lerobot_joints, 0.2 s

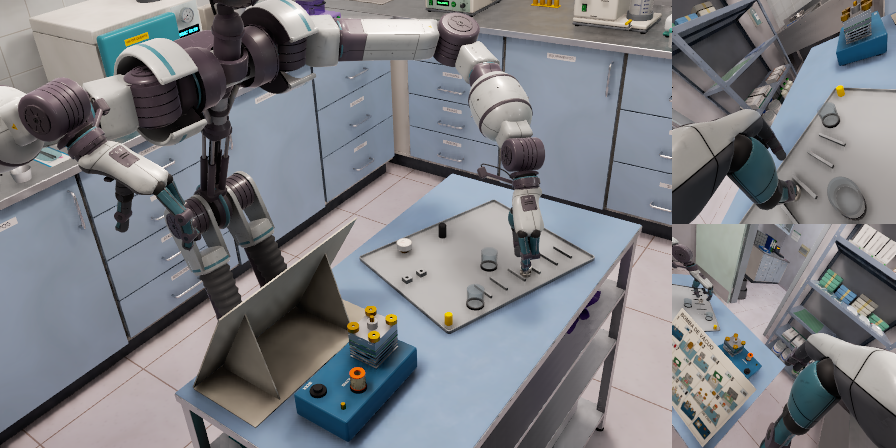R joints 106 106 -65 125 104 -71 1, 447 -499 465, 0 1 -100, 94 35 0, 119, tips 21 -14 152, 30 130 154, 6 130 155. L joints 97 59 -102 94 90 -31 -13, 728 284 70, 1 -1 -100, -71 70 -1, 22, tips 21 -28 153, 23 -87 155, 8 -54 93. Torso joints 513. Base. Camera 1390 -997 1075, -60 60 -53, 74 67 -8
{"right_j1.pos": 106.1, "right_j2.pos": 105.9, "right_j3.pos": -65.1, "right_j4.pos": 124.9, "right_j5.pos": 103.9, "right_j6.pos": -71.2, "right_j7.pos": 1.1, "right_grip.pos": 100, "right_thumb_x.pos": 21.3, "right_thumb_y.pos": -13.6, "right_thumb_z.pos": 151.9, "right_index_x.pos": 29.9, "right_index_y.pos": 129.6, "right_index_z.pos": 153.6, "right_middle_x.pos": 5.8, "right_middle_y.pos": 130.3, "right_middle_z.pos": 154.5, "left_j1.pos": 96.6, "left_j2.pos": 59.0, "left_j3.pos": -102.3, "left_j4.pos": 94.4, "left_j5.pos": 90.1, "left_j6.pos": -31.3, "left_j7.pos": -12.8, "left_grip.pos": 18, "left_thumb_x.pos": 21.0, "left_thumb_y.pos": -28.3, "left_thumb_z.pos": 152.7, "left_index_x.pos": 22.5, "left_index_y.pos": -87.5, "left_index_z.pos": 154.5, "left_middle_x.pos": 8.1, "left_middle_y.pos": -53.8, "left_middle_z.pos": 92.9, "t1.pos": 512.7, "forward.pos": 0.0, "left.pos": 0.0, "turn_left.pos": 0.0}

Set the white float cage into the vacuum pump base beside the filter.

{"right_j1.pos": 106.1, "right_j2.pos": 105.9, "right_j3.pos": -65.2, "right_j4.pos": 124.8, "right_j5.pos": 103.9, "right_j6.pos": -71.2, "right_j7.pos": 1.0, "right_grip.pos": 100, "right_thumb_x.pos": 21.2, "right_thumb_y.pos": -13.5, "right_thumb_z.pos": 151.9, "right_index_x.pos": 30.0, "right_index_y.pos": 129.5, "right_index_z.pos": 153.6, "right_middle_x.pos": 5.7, "right_middle_y.pos": 130.2, "right_middle_z.pos": 154.5, "left_j1.pos": 95.3, "left_j2.pos": 59.8, "left_j3.pos": -101.3, "left_j4.pos": 92.4, "left_j5.pos": 93.1, "left_j6.pos": -31.7, "left_j7.pos": -17.5, "left_grip.pos": 19, "left_thumb_x.pos": 21.1, "left_thumb_y.pos": -28.0, "left_thumb_z.pos": 152.7, "left_index_x.pos": 22.0, "left_index_y.pos": -86.8, "left_index_z.pos": 154.4, "left_middle_x.pos": 8.0, "left_middle_y.pos": -53.9, "left_middle_z.pos": 93.1, "t1.pos": 512.6, "forward.pos": 0.0, "left.pos": 0.1, "turn_left.pos": 0.0}
